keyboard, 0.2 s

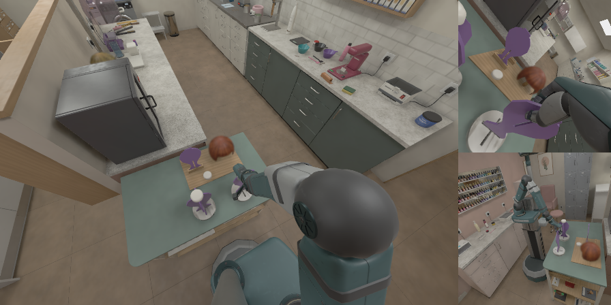R 58 715 311, 13 99 10, -43 -3 90, 1, tips 16 39 124, 22 54 126, 5 55 126. Base. Head 63 57. Camera 970, 0 84 54, 100 0 0

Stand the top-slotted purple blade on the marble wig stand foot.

> f5 w3 x1
